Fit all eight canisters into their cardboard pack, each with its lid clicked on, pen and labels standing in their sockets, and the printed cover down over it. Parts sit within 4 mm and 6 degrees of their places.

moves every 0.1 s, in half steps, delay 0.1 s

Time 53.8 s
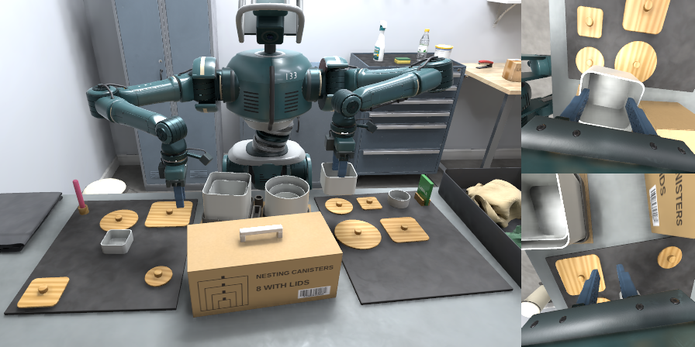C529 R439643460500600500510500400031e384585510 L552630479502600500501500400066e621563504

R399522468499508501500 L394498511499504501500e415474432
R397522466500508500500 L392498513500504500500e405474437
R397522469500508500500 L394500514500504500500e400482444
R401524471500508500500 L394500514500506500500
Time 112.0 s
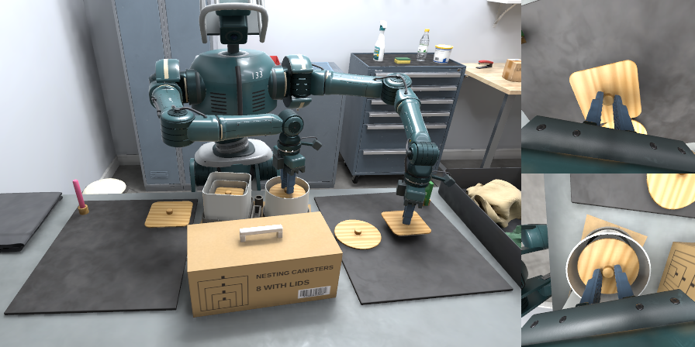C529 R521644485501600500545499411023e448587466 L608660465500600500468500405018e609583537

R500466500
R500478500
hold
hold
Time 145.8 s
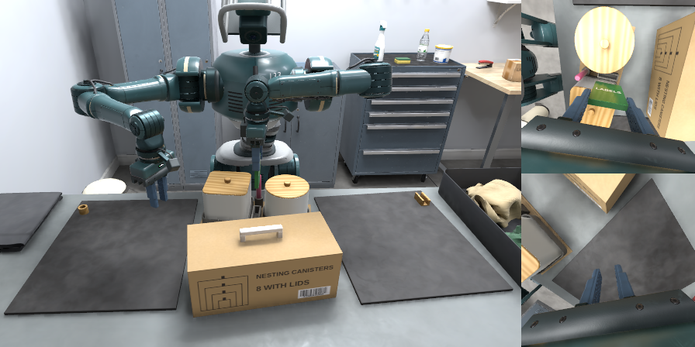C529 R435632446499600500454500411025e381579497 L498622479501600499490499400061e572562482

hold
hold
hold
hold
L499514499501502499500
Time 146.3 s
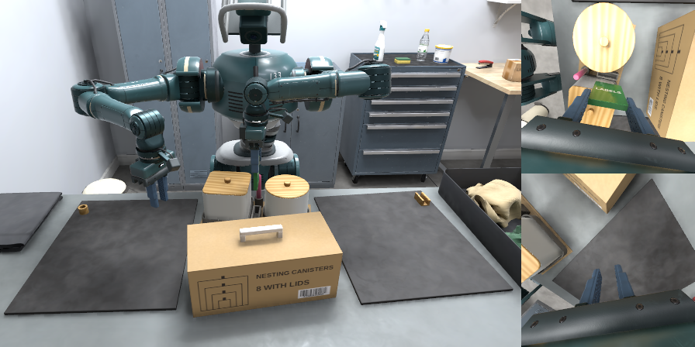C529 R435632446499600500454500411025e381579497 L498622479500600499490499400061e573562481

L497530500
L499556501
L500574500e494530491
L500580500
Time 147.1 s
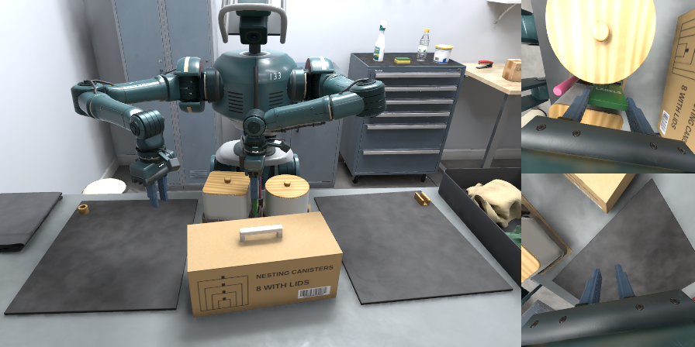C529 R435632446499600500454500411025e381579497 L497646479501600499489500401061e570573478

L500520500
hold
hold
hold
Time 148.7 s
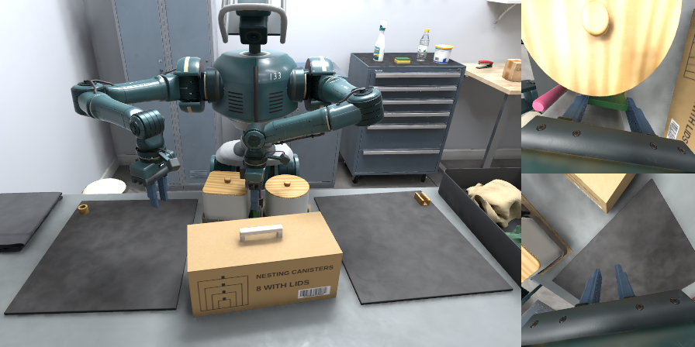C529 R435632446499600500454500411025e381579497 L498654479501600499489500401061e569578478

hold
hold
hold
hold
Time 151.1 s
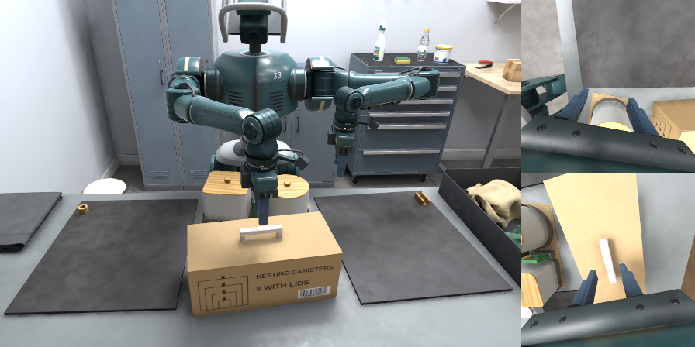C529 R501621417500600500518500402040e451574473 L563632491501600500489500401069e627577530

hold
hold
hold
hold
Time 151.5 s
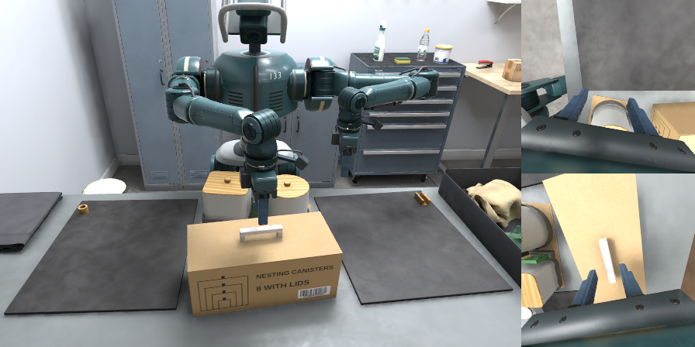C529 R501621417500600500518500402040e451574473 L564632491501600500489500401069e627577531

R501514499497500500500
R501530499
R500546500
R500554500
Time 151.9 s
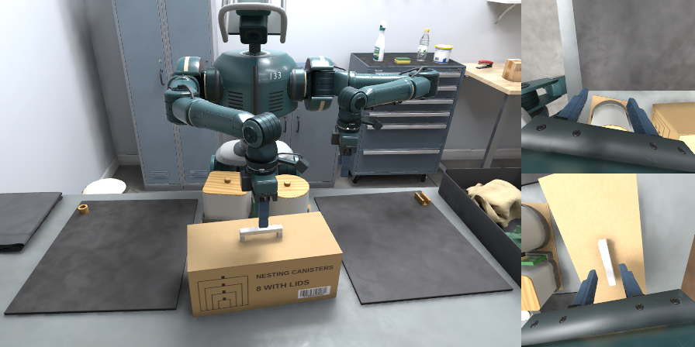C529 R501625417500600499518499402040e450577472 L564632491501600500489500401069e627577531

R500548500
R500532500
R500514500
hold
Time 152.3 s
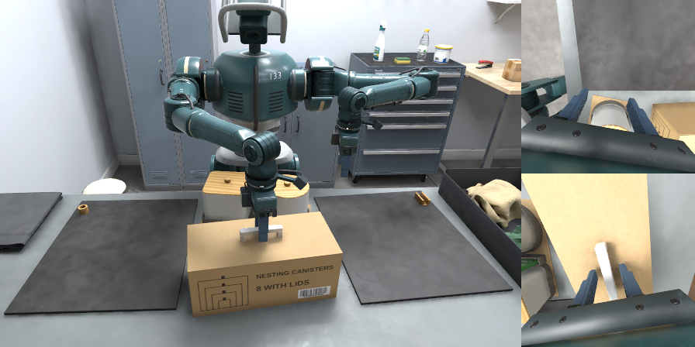C529 R501634417500600499518499402040e449581472 L564632491501600500489500401069e627577531

hold
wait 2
R500500500500500500468
hold
hold
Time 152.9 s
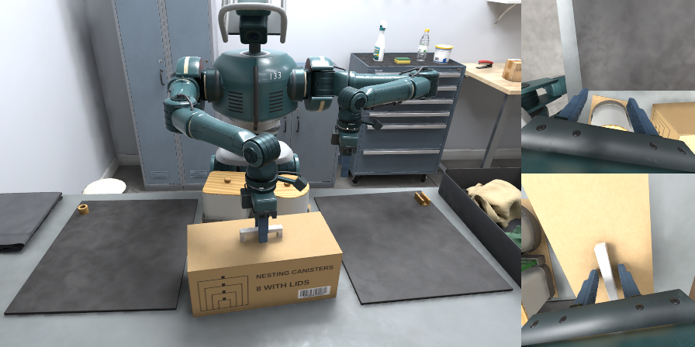C529 R501634417500600499518499402027e450581472 L564632491501600500489500401069e627577531

hold
hold
hold
R500494500 L508500500500498500500
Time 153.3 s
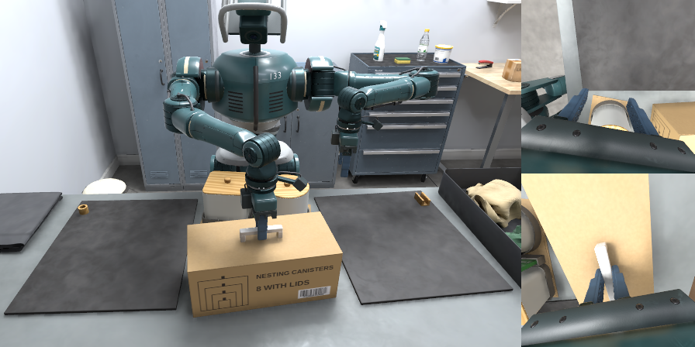C529 R501634417500600499518499402016e450581472 L564632491501600500489500401069e627577531

R500482500 L523500500500496500500
R501458504500502500500 L545500501500490500500
R501430510 L571500501500482500500
R500414523500502500500 L575500502500480500500
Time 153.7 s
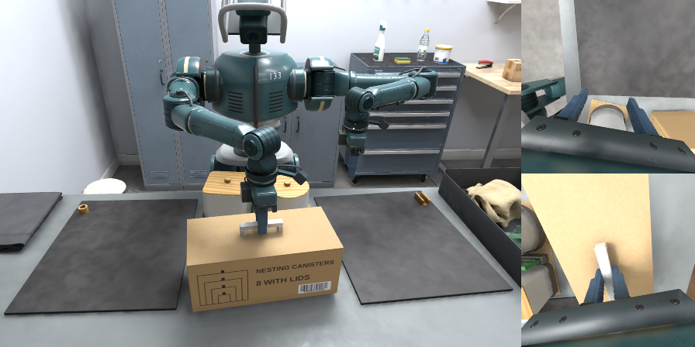C529 R501626417500600499517499401015e449577472 L573632491501600500497500400069e630580540

R498410538500504500500 L559500504500486500500
R495416555500506500500 L534500500499492499500
R496428571500508500500
R498442583500508500500 L503502500
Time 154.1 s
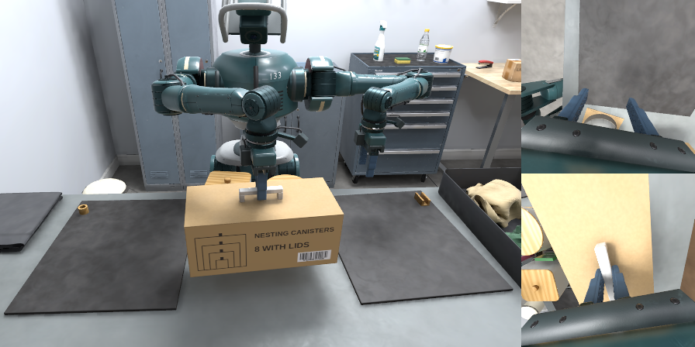C529 R500609429500600498513498401015e441568473 L581632491501600499504499400069e631582548

R497454592500510500500
R496464596503510500500
R496472599503512500500e460476511
R497476600500512500500
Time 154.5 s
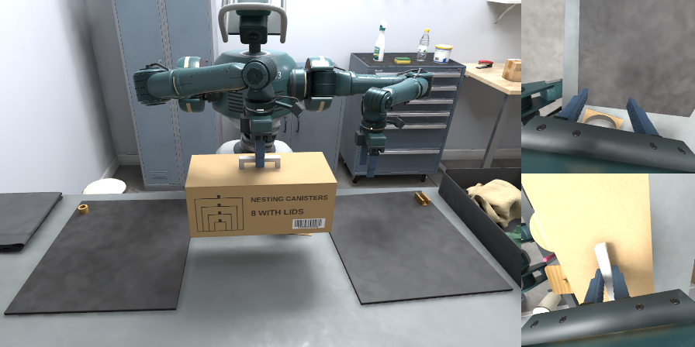C529 R499601449500600498505498400015e431562475 L581632491501600499504499400069e631582548

R497478603500510500500
R497482603501510499500 L500498500
R496484602503512500500
R497488600501512501500
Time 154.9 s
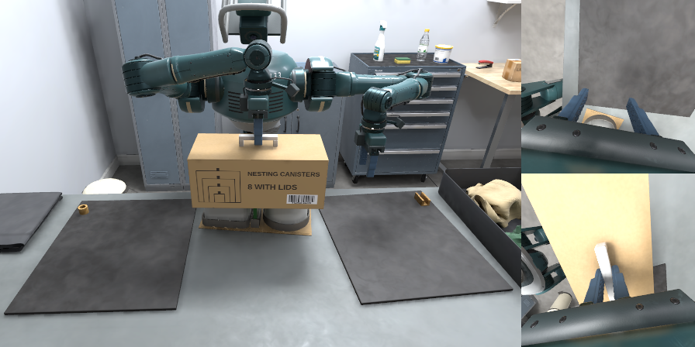C529 R498597470500600497497497400015e426558477 L581632491501600499504499400069e631583548

R500494595500510500500
R499502576501508499500
R498510549
R500512525
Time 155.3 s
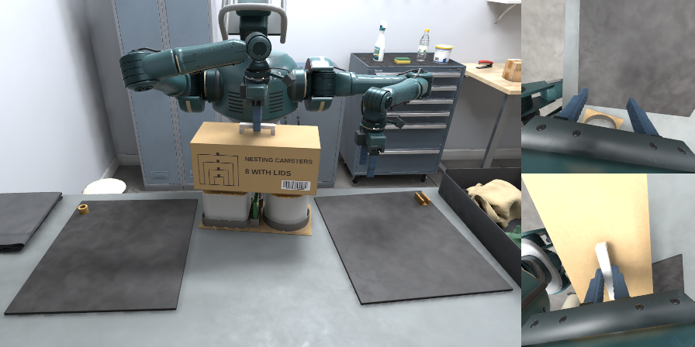C529 R498597486500600497491497400015e425555478 L581632491501600499504499400069e631583548

R501508510501502501500
hold
R501498499500500500500
hold
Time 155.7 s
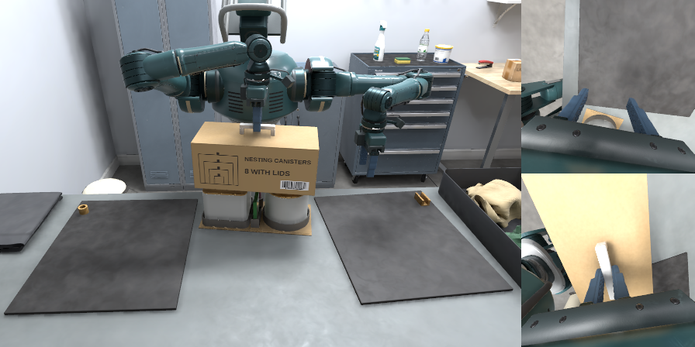C529 R498598487499600497491497400015e425556478 L581632491501600499504499400069e631583548

hold
R500500500
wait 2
R500514500501500499500
R499532499
R499552499
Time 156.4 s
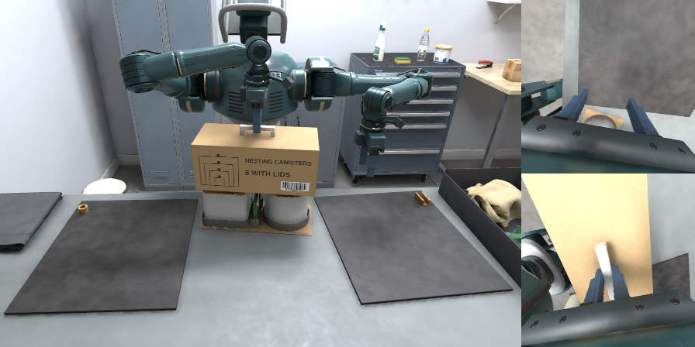C529 R498601487500600498491498400015e425558477 L581632491501600499504499400069e631583548

R499566501
R500572500
R500574500e497530491
R500574500
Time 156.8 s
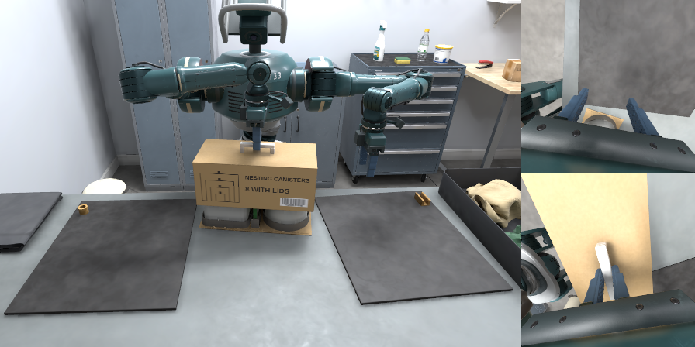C529 R498616487500600498491498400015e424565475 L581632491501600499504499400069e631583548

R500570500
R500562500
R500550500
R499536501
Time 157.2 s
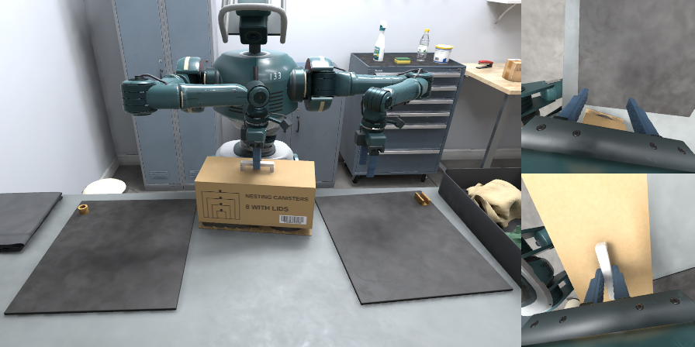C529 R498630487500600498491498400015e424571474 L581632491501600499504499400069e631583548

R499524501
R500512500
hold
hold
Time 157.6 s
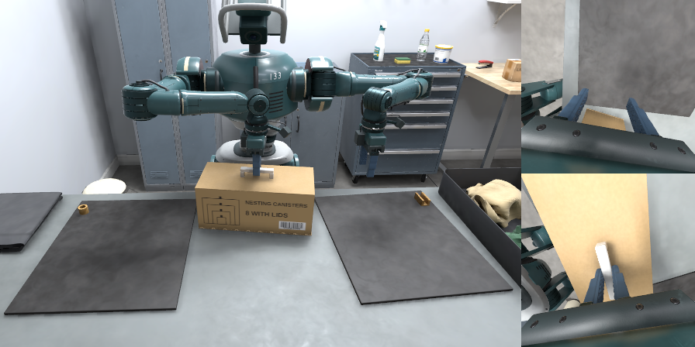C529 R498633487500600499491499400015e424573473 L581632491501600499504499400069e631583548

hold
hold
R500502500500500500517
hold
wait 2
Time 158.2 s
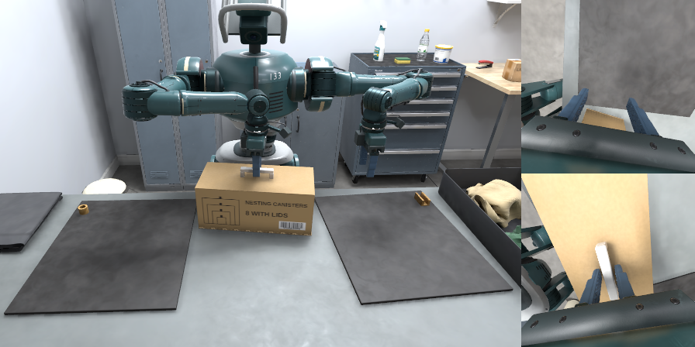C529 R498633487500600499491499400032e424573473 L581632491501600499504499400069e631583548

hold
hold
R500494500
R500482500
R496460501
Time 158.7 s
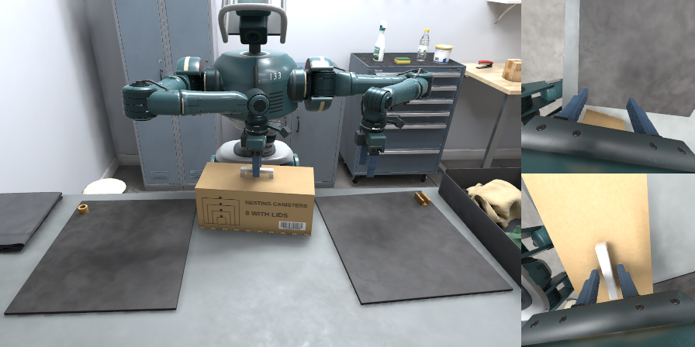C529 R498631487500600499491499400032e424573473 L581632491501600499504499400069e631583548

R490434504
R476420507
R457418511
R436436518
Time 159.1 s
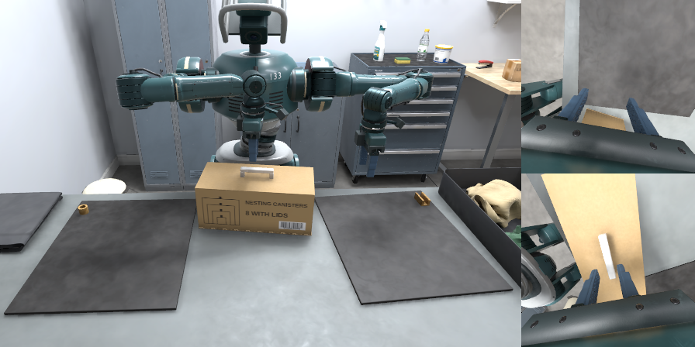C529 R493616489500600498491498400032e419565476 L581632491501600499504499400069e631583548

R418462524
R409482527
R412494527e412502544
R428500523
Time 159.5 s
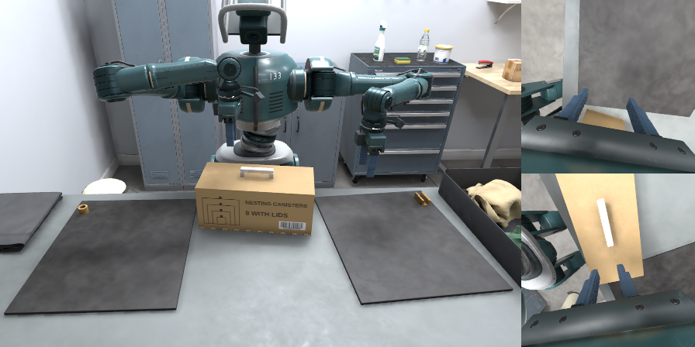C529 R474610494500600498491498400032e400564484 L581632491501600499504499400069e631582548

R450502515
R472502508
hold
hold
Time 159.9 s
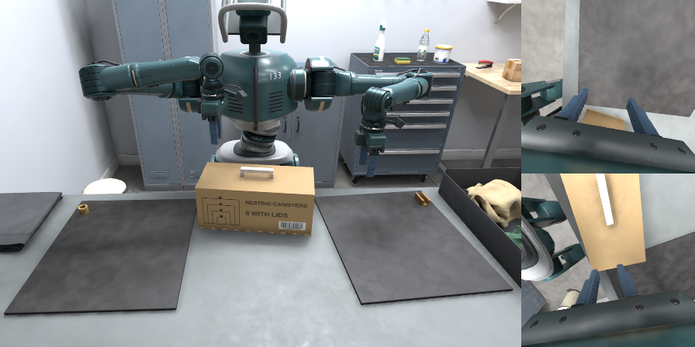C529 R467611496500600498491498400032e393565489 L581632491501600499504499400069e631582548

hold
hold
hold
hold
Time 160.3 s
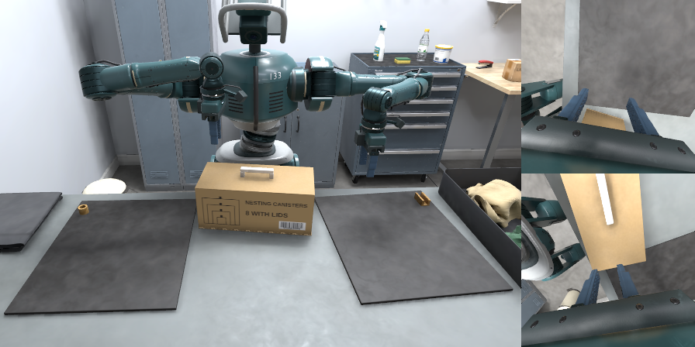C529 R467611496500600499491499400032e393565489 L581632491501600499504499400069e631582548

hold
hold
hold
hold
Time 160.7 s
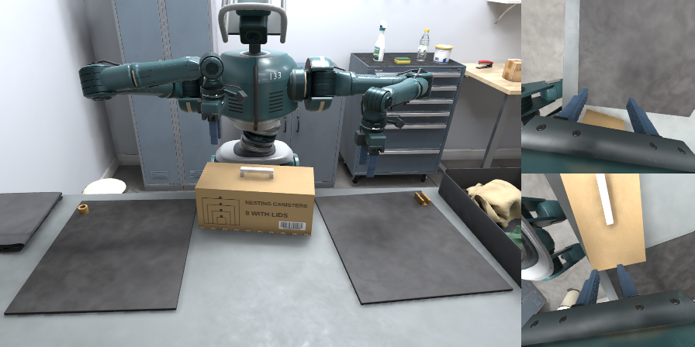C529 R467611496500600499491499400032e393565488 L581632491501600499504499400069e631582548

done
